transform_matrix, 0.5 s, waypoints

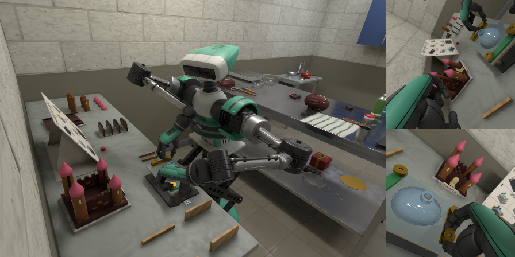R 332 67 89, 0 -1 -100, 100 -8 1, 20, tips 13 30 124, 25 63 125, 7 66 126, -10 40 60, -21 40 54. L 519 366 187, 39 -13 -91, -4 99 -16, 16, tips 17 -26 107, 17 -69 108, 6 -44 74, -10 -40 66, -21 -39 60. Base. Camera 770 787 658, -55 -70 -45, -80 59 7
right matrix: 0.079 0.997 0.005 0.332 0.997 -0.079 -0.014 0.067 -0.014 0.006 -1.000 0.089; gripper: 0.020; thumb: 0.013 0.030 0.124; index: 0.025 0.063 0.125; middle: 0.007 0.066 0.126; ring: -0.010 0.040 0.060; little: -0.021 0.040 0.054
left matrix: -0.918 -0.044 0.394 0.519 -0.104 0.986 -0.132 0.366 -0.382 -0.163 -0.910 0.187; gripper: 0.016; thumb: 0.017 -0.026 0.107; index: 0.017 -0.069 0.108; middle: 0.006 -0.044 0.074; ring: -0.010 -0.040 0.066; little: -0.021 -0.039 0.060
base: 0.000 0.000 0.000

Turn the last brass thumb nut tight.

right matrix: 0.414 0.910 0.009 0.333 0.910 -0.414 -0.017 0.070 -0.012 0.015 -1.000 0.090; gripper: 0.005; thumb: 0.023 0.072 0.102; index: 0.021 0.041 0.116; middle: 0.005 0.041 0.114; ring: -0.011 0.042 0.057; little: -0.021 0.041 0.052
left matrix: -0.918 -0.044 0.394 0.519 -0.104 0.986 -0.133 0.366 -0.383 -0.163 -0.909 0.187; thumb: 0.017 -0.025 0.107; little: -0.021 -0.039 0.059
